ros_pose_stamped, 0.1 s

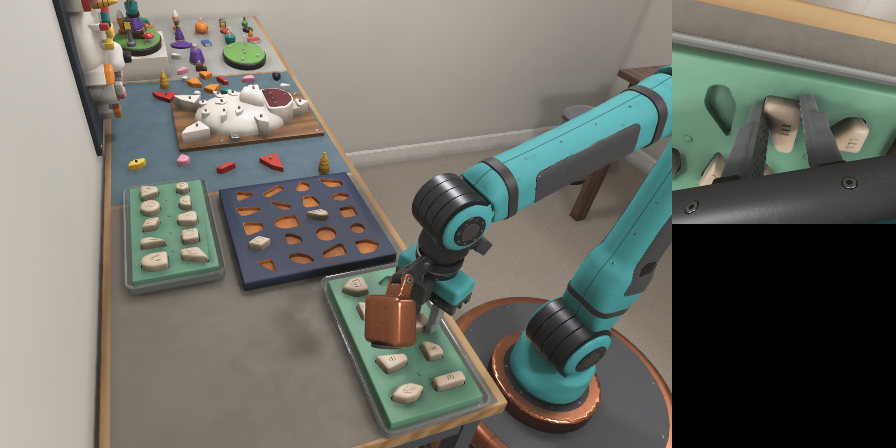R 489 45 44, 0 0 -100, -43 91 0, 27. Base. Camera 824 493 673, -27 -72 -64, -95 31 6
pose: {position: {x: 0.4894, y: 0.0453, z: 0.0443}, orientation: {x: 0.218, y: -0.976, z: 0.000, w: 0.002}}
gripper: {position: 0.0268}
base: {forward: 0.0000, left: 0.0000, turn_left: 0.000}

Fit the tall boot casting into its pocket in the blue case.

pose: {position: {x: 0.4896, y: 0.0448, z: 0.0512}, orientation: {x: 0.218, y: -0.976, z: 0.001, w: 0.002}}
gripper: {position: 0.0000}
base: {forward: 0.0001, left: 0.0000, turn_left: 0.000}
